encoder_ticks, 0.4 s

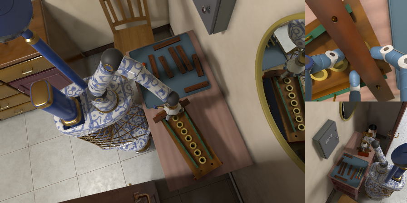R joints 3 25 -33 112 20 49 -90, 421 -203 156, 0 3 -100, 73 69 2, 41, tips 0 -27 145, 28 16 147, -23 10 144. Torso joints 547. Base. Camera 340 -539 1400, -1 33 -94, 95 -30 -11
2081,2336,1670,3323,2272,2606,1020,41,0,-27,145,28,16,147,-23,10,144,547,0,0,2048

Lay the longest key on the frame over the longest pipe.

2072,2317,1663,3314,2256,2630,1036,47,0,-31,145,31,17,147,-25,12,145,547,0,0,2048
